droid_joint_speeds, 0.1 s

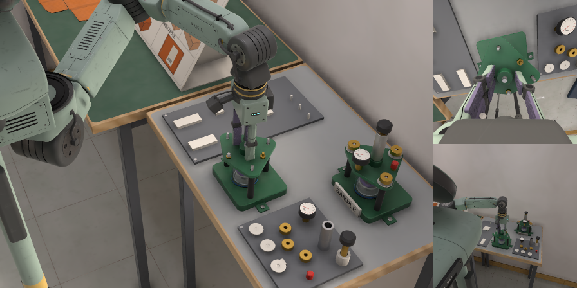R joints -40 110 74 117 -116 -95 -66, 591 -161 114, 0 0 -100, -26 -97 0, 39. Torso joints 591. Base. Camera 64 -927 1005, 37 62 -69, 86 -50 1

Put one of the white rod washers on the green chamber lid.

[0.02, 0.14, -0.16, -0.16, -0.19, -0.14, 0.04, 0.68, 0.002, 0.000, 0.000, 0.00]
